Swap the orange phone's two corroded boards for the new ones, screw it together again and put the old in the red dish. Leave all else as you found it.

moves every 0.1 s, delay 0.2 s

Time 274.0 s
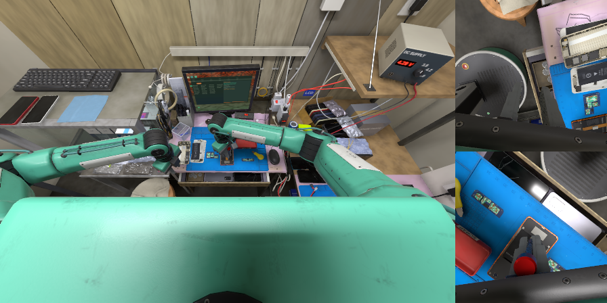C560 R504677346524596489450503414006e579611323 L445663322500600500542500591027e360593287 E500560

R491500499499443499500
R491501499499444499500
R492502498500444499500
R493503498500443499500e504484508
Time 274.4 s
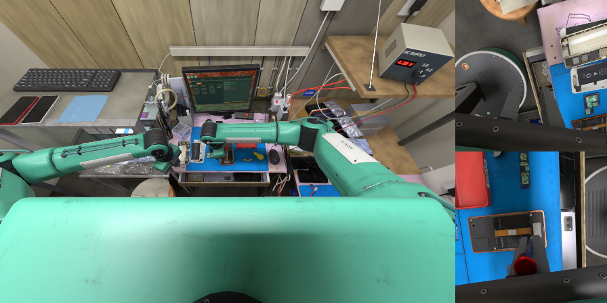C560 R500677346526596510530502405006e575603328 L445663322500600500542500591027e360593287 E500560

R494503499499443499500
R494503499499444499500
R495503499500444499500
R496502499500444499500
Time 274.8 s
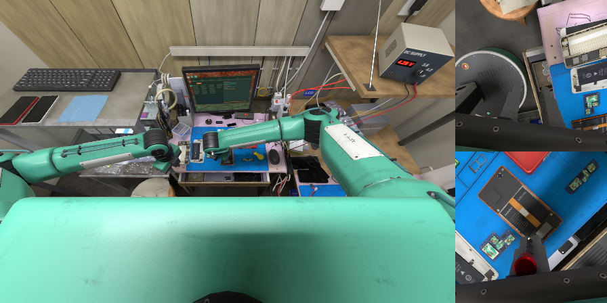C560 R497679346512596526591500459006e578595332 L445662322500600500542500591027e360592287 E500560

R498501499499443498500
R499500499499445498500
R501499499500456499500
R501499499500467500500
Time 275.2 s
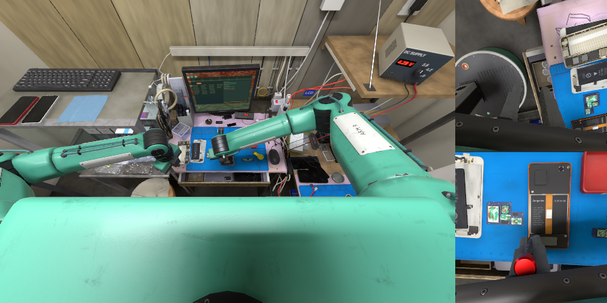C560 R495680346492596526592497539006e583584335 L445662322500600500542500591027e360592287 E500560

R501499499500482500500
hold
hold
hold
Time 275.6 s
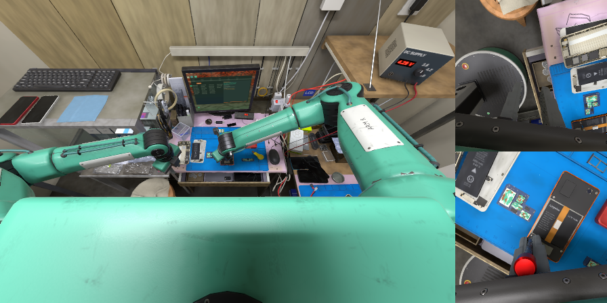C560 R495680346484596523576497565006e584580336 L445662322500600500542500591027e360592287 E500560

R501501499
R500503499
R500504499
R501503499
hold
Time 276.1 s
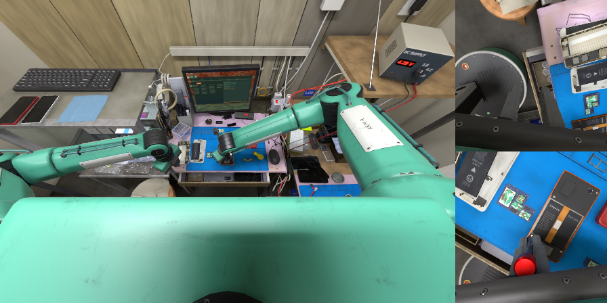C560 R495681346484596523576497565006e584581336 L445662322500600500542500591027e360592287 E500560

hold
hold
R501499499
R501498499
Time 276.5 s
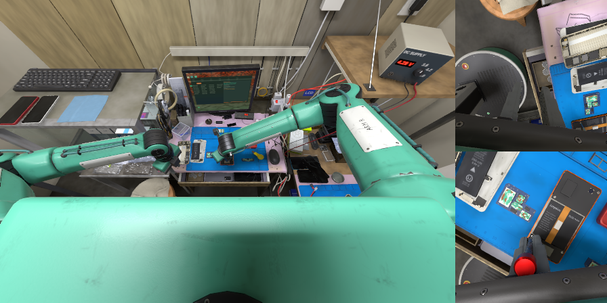C560 R495681346484596523576497565006e584581336 L445662322500600500542500591027e360592287 E500560

R501500499
R501501499 L501499499
hold
hold
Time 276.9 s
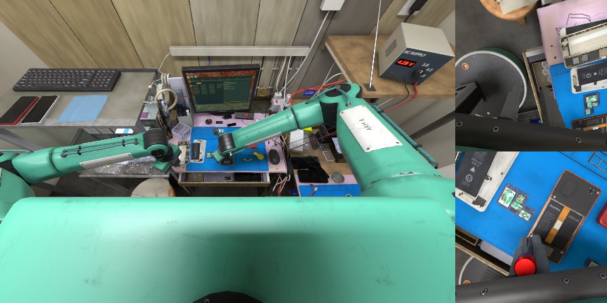C560 R495681346484596523576497565006e584581336 L445662322500600500542500591027e360592287 E500560

R502503499500512500500
R502505498500527500500
R501505498500542501500
R501505499500553501500
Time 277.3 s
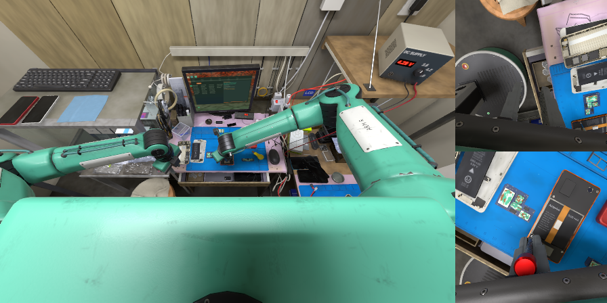C560 R495681346487596525583497555006e584584335 L445662322500600500542500591027e360593287 E500560

R501505499499559502500
R501505499500561502500
R501505499500560502500
R502505499500560502500
